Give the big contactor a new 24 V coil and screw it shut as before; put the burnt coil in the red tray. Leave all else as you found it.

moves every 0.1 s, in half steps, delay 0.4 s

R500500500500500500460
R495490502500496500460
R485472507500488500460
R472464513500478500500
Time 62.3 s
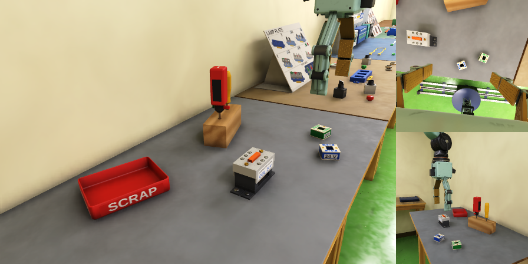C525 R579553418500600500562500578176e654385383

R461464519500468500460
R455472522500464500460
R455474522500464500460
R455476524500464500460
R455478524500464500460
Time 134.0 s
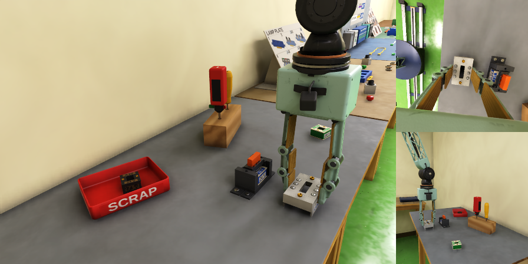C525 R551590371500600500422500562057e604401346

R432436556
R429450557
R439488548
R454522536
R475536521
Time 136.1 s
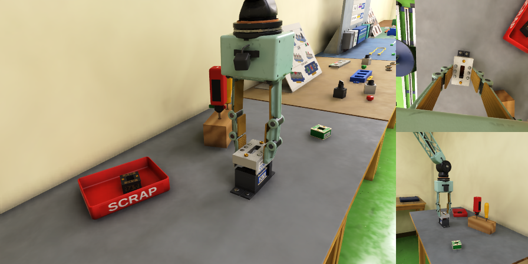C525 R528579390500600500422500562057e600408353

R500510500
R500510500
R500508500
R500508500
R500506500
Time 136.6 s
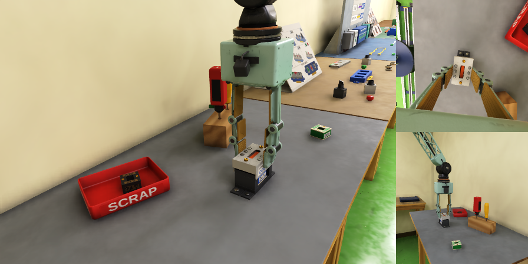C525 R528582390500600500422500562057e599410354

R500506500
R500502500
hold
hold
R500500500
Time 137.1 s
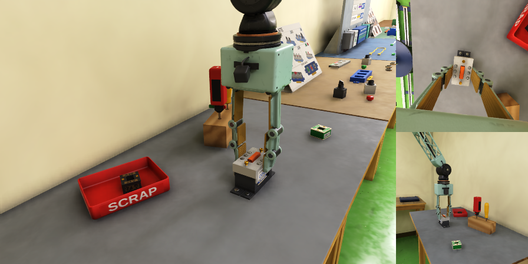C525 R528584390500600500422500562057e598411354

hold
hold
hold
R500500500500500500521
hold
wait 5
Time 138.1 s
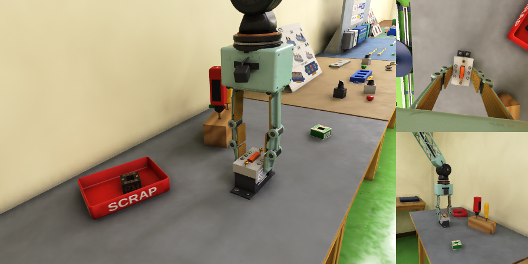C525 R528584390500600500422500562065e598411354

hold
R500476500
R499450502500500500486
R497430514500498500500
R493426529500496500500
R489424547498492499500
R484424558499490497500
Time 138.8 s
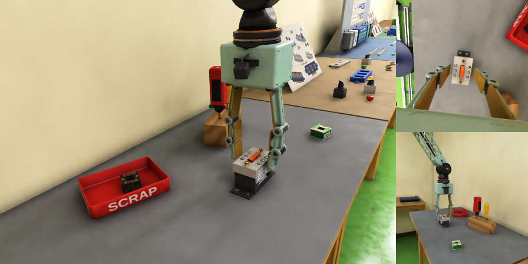C525 R528580390500600500422500562078e599410354

R481432568501490498500
R482436570500490500500
R481436574500490500500
R479442578500490500500
R480446580502490501500
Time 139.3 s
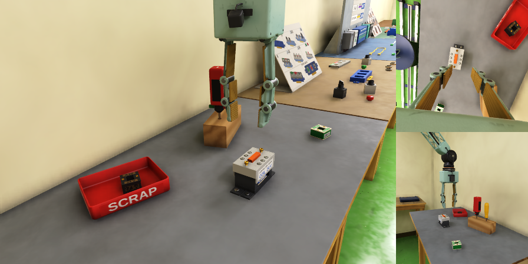C525 R525560401500600500418500557064e606403355

R480448582502488501500
R477450583503488499500
R477454583503488499500
R478460586502488501500
R477468588502488501500
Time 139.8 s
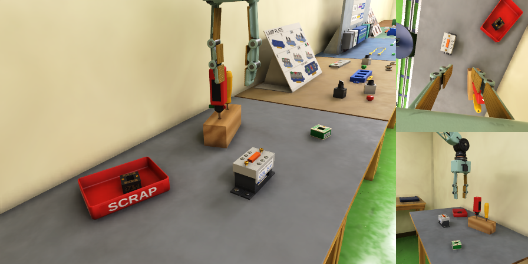C525 R520542422500600499412500548064e609406363

R481488574502490501500
R485510556502492501500
R491522529
R495524509
R497516501
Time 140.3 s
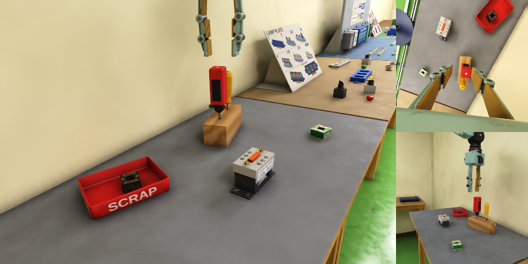C525 R514530445501600499407501538064e606418375

R500510500
hold
R500500500
hold
hold
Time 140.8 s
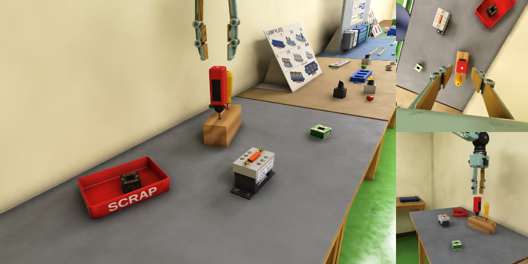C525 R512534451501600500406501535064e603426381

R497524501
R497550501
R497566501
R497564501
R497568501
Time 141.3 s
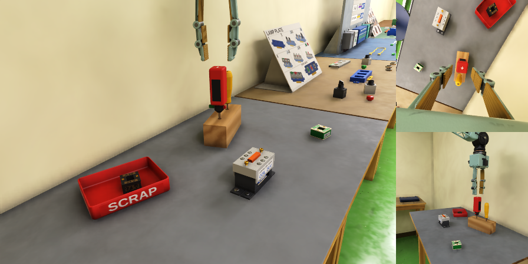C525 R512536451500600500406500535064e603426381

R497576501
R497574501
R497568501501498503500
R497560501
R500544500
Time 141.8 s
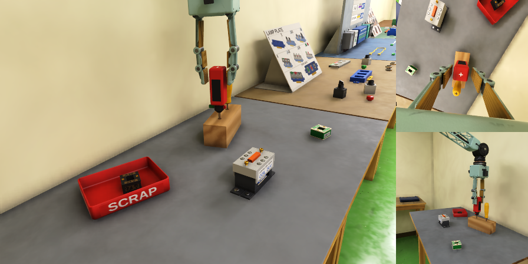C525 R511556451501600500406501535064e600434383

R510522497
R517508494
R520496493
R517498494
hold
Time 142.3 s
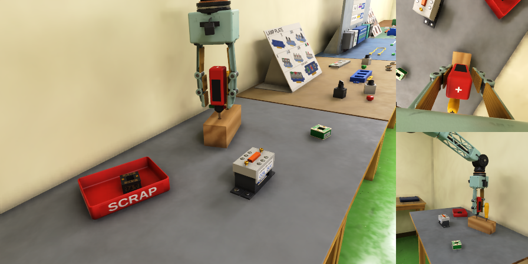C525 R511570451500600500406501534064e597440385

hold
hold
hold
R488484504
R480472507
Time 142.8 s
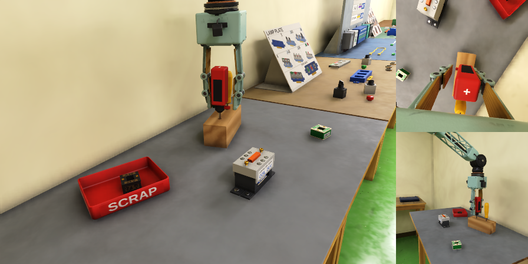C525 R515570450499600500406499534064e600435384

R485478505
hold
hold
R500500500500500500466
hold
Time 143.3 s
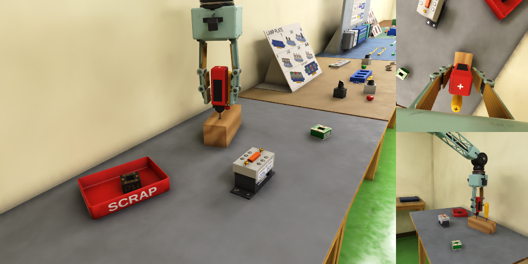C525 R512566451500600500406500534064e599436384

hold
hold
hold
hold
hold
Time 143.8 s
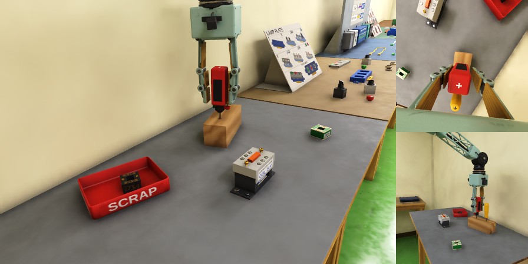C525 R512566451500600500406500534058e599436384

hold
R500468500
R500436500
R500408500
R501408496
R511416470
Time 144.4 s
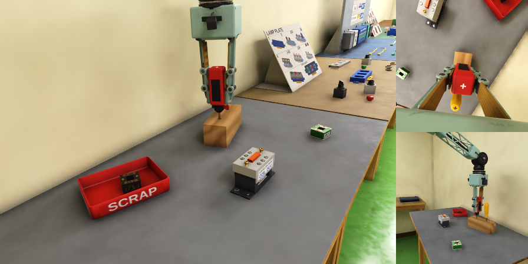C525 R512565451500600500406500534041e599435384

R523432440
R532452420500500500500
R536470411
R537480407
R538486405
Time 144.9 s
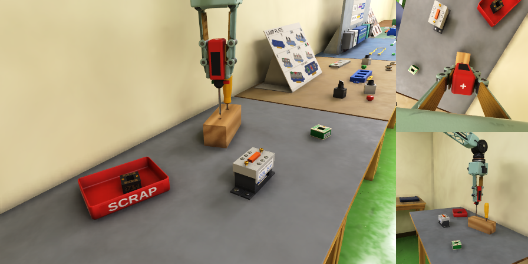C525 R514543447499600500406499535041e605420377

R538492405496500499500
R539500408
R540508406
R536516411
R527526429
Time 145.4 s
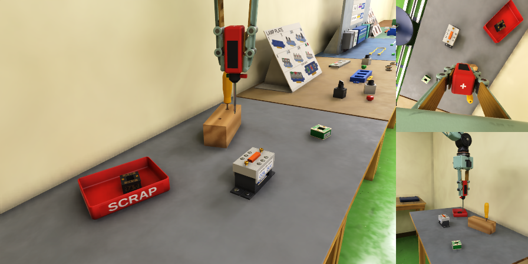C525 R524537422498600502406497534041e615398360

R520534454
R510534480
R502524494
R498512499
R497506501
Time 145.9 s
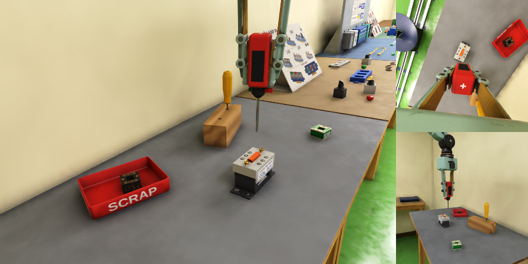C525 R533542399498600502406497534041e618389349

R499500502
hold
hold
R500502500
R500508500
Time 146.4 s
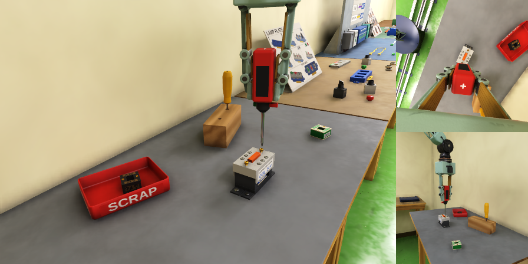C525 R533547397499600500406499535041e617392351

R499510502
R500510500
R500512500
R500516500
R500518500
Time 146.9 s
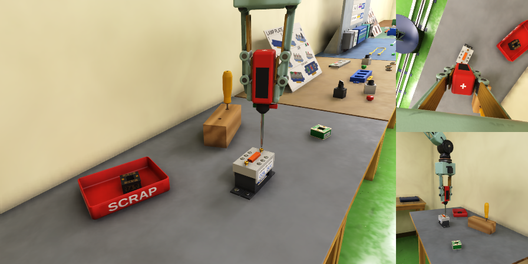C525 R533548398499600500406499535041e616392351

R500520500
hold
hold
hold
R500520500
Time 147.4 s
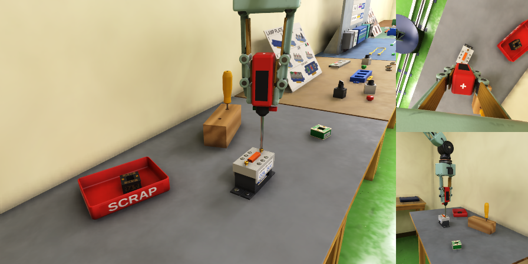C525 R533549398499600500406499535041e615393352

hold
R500520500
hold
R500520500
hold
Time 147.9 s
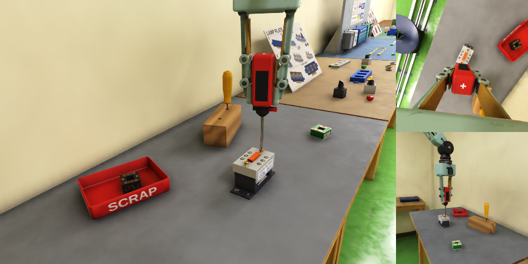C525 R533549398499600500406499535041e615393352

R500520500
hold
hold
R500520500
hold
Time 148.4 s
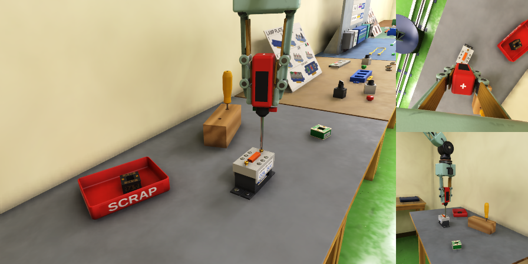C525 R533550398499600500406499535041e615393352

hold
R500520500
hold
hold
R500520500
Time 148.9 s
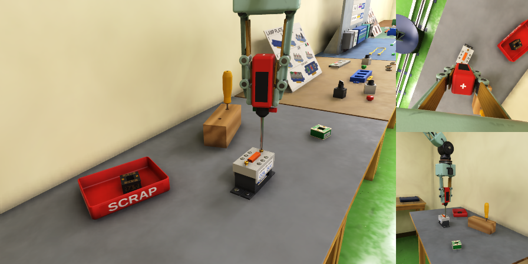C525 R533550398499600500406499535041e615393352

hold
hold
hold
hold
R500516500502502501500
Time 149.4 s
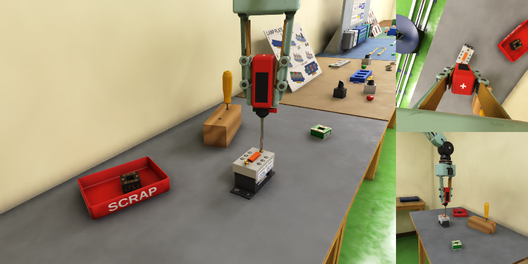C525 R533550398499600500406499535041e615393352

hold
hold
hold
hold
hold
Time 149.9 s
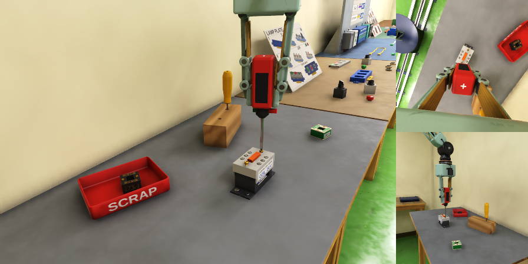C525 R533551398498600500406499534041e615393352

hold
hold
hold
hold
R500506500
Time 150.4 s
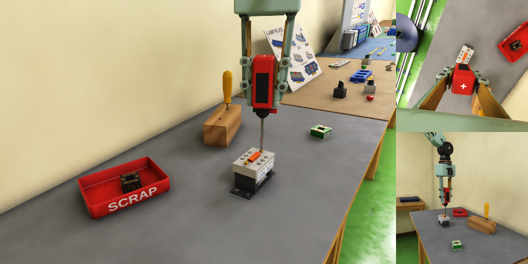C525 R533551398498600500406498533041e615393352

R500494500
R500482500
R499470497
R490456488
R478444473
R463438452
R458476446
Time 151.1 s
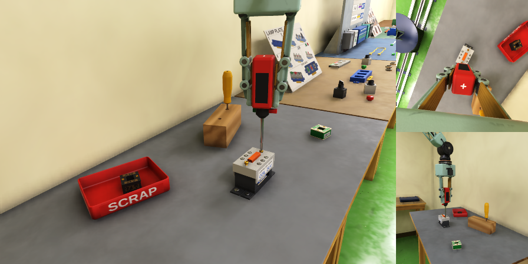C525 R533551398498600500406498534041e616393351

R461508451
R474514462
R486520482
R496520494
R502512501
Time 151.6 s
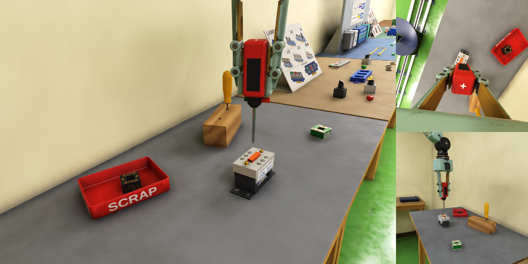C525 R526542389498600501406498535041e615390344

R502504501
R500502500
hold
R500498500
hold
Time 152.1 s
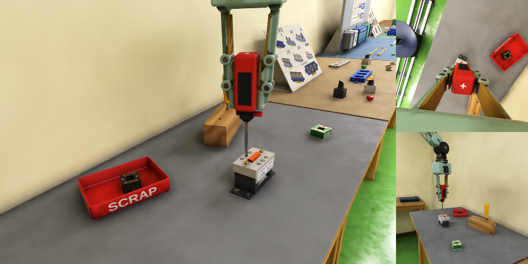C525 R523547384498600501406498535041e611393343

R500498500
R500504500
R501508498
R501510498
R501510498
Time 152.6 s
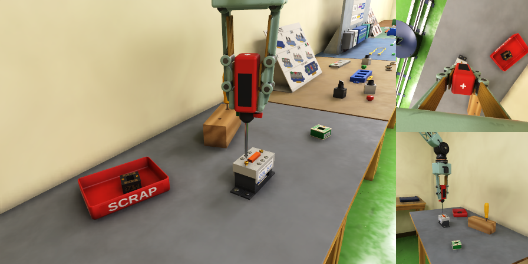C525 R523547384498600501406498535041e611393343

R500514500
R500516500
R500520500
hold
hold
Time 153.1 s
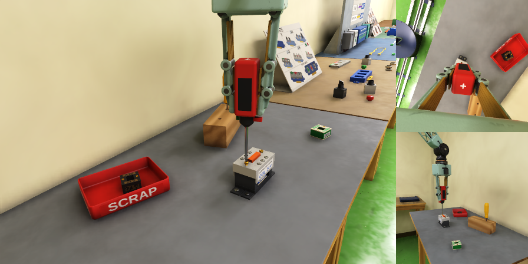C525 R523549384498600501406498535041e610394343

hold
R500520500
hold
hold
R500520500
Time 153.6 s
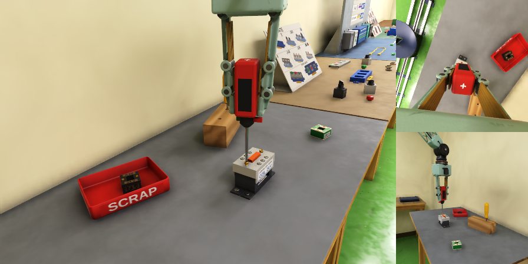C525 R523549384498600500406498535041e610394344

hold
R500520500
hold
hold
R500520500
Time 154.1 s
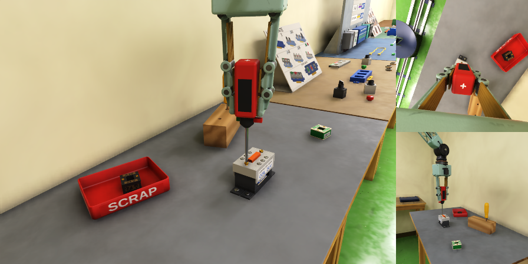C525 R523550384499600500406498535041e609394344

hold
R500520500
hold
hold
R500520500
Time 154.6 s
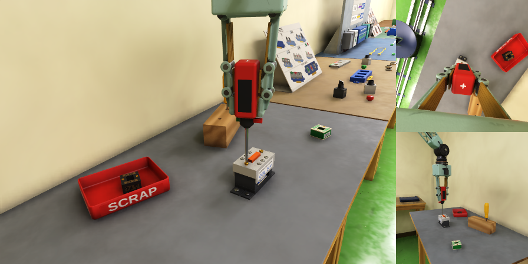C525 R523550384498600500406498535041e609395344

hold
hold
hold
R500520500
hold
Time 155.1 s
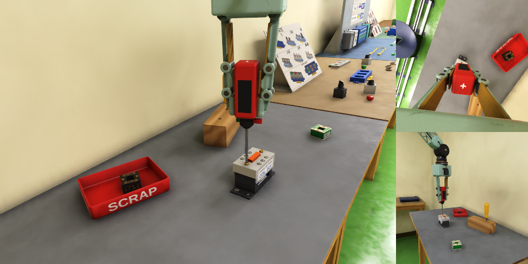C525 R523550384498600500406498535041e609395344

hold
hold
hold
hold
hold
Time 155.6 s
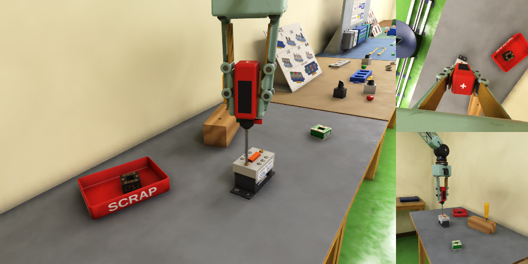C525 R523550384498600500406498535041e609395344

hold
hold
hold
hold
hold
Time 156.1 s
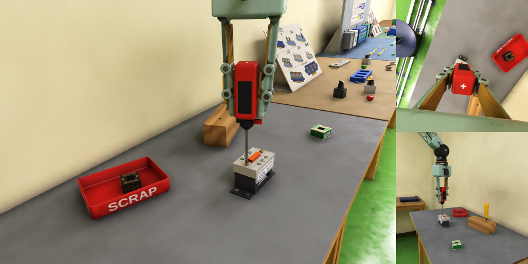C525 R523551384498600500406498533041e609395344

hold
hold
hold
hold
hold
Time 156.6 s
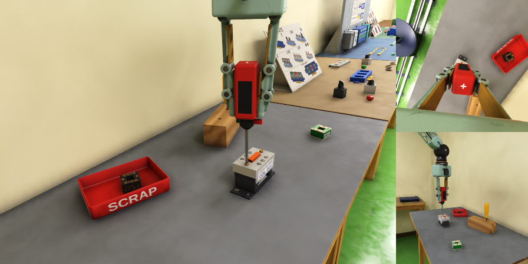C525 R523551384498600500406498533041e609395344

R500506500
R501494498
R501482498
R501468503
R497450520
R492430544
R490430571
